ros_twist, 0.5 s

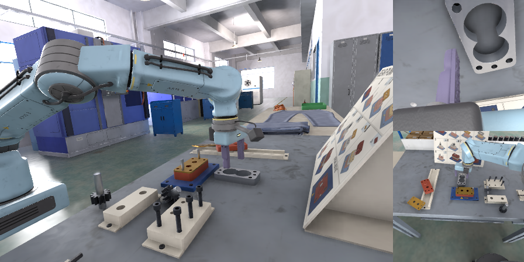R 314 -613 55, 0 0 -100, 98 -21 0, 69. Camera -171 -785 237, 87 46 -18, 45 -89 -8

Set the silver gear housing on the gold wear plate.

twist: {linear: {x: -0.001, y: -0.019, z: -0.027}, angular: {x: 0.01, y: 0.00, z: 0.23}}
gripper: {position: 0.069}
